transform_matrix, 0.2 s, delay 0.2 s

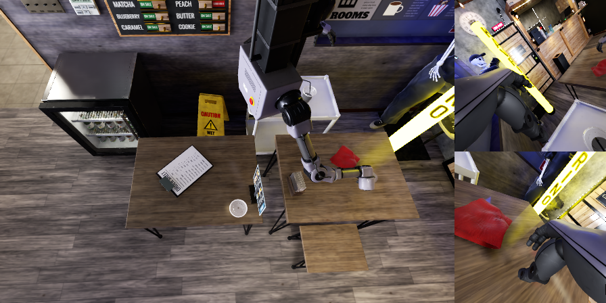R 515 -512 814, 13 4 -99, 94 32 13, 50, tips 15 15 125, 23 79 125, 5 80 125, -14 80 122, -35 80 109. L 579 301 1164, 26 -27 -93, -66 66 -37, 94, tips 15 8 124, 25 -101 125, 5 -102 126, -16 -101 122, -39 -98 105. Base. Camera -472 -681 2200, 17 41 -90, 93 -36 2
right matrix: -0.322 0.938 0.129 0.515 0.947 0.320 0.039 -0.512 -0.005 0.135 -0.991 0.814; gripper: 0.050; thumb: 0.015 0.015 0.125; index: 0.023 0.079 0.125; middle: 0.005 0.080 0.125; ring: -0.014 0.080 0.122; little: -0.035 0.080 0.109
left matrix: -0.707 -0.658 0.259 0.579 -0.707 0.656 -0.265 0.301 0.005 -0.371 -0.929 1.164; gripper: 0.094; thumb: 0.015 0.008 0.124; index: 0.025 -0.101 0.125; middle: 0.005 -0.102 0.126; ring: -0.016 -0.101 0.122; little: -0.039 -0.098 0.105
base: 0.000 0.000 0.000

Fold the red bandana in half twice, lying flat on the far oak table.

right matrix: -0.389 0.921 0.040 0.558 0.921 0.389 0.010 -0.435 -0.006 0.041 -0.999 0.813; thumb: 0.015 0.014 0.125; index: 0.024 0.080 0.125; little: -0.035 0.079 0.109
left matrix: -0.707 -0.658 0.259 0.579 -0.707 0.656 -0.266 0.301 0.005 -0.371 -0.929 1.164; thumb: 0.015 0.007 0.124; index: 0.026 -0.101 0.125; middle: 0.005 -0.102 0.125; ring: -0.015 -0.101 0.122; little: -0.039 -0.099 0.105
